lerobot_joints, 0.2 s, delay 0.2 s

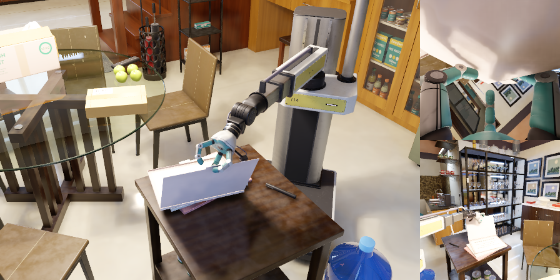R joints 19 59 93 0 -26 -16, 820 -260 240, 85 -29 -44, 49 12 86, 45, tips 0 -31 133, 26 15 133, -26 15 132. Torso joints 588. Camera 1833 42 1058, -80 -23 -55, -28 96 1
{"j1.pos": 18.7, "j2.pos": 59.3, "j3.pos": 92.8, "j4.pos": -0.1, "j5.pos": -26.1, "j6.pos": -15.5, "grip.pos": 31, "thumb_x.pos": 0.0, "thumb_y.pos": -30.6, "thumb_z.pos": 132.7, "index_x.pos": 26.2, "index_y.pos": 15.3, "index_z.pos": 132.5, "middle_x.pos": -25.9, "middle_y.pos": 15.3, "middle_z.pos": 132.5, "t1.pos": 588.3}

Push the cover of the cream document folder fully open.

{"j1.pos": 12.5, "j2.pos": 85.6, "j3.pos": 118.7, "j4.pos": -20.8, "j5.pos": -36.2, "j6.pos": -9.2, "grip.pos": 31, "thumb_x.pos": 0.0, "thumb_y.pos": -30.0, "thumb_z.pos": 132.5, "index_x.pos": 26.4, "index_y.pos": 15.5, "index_z.pos": 132.6, "middle_x.pos": -26.1, "middle_y.pos": 15.5, "middle_z.pos": 132.6, "t1.pos": 590.0}
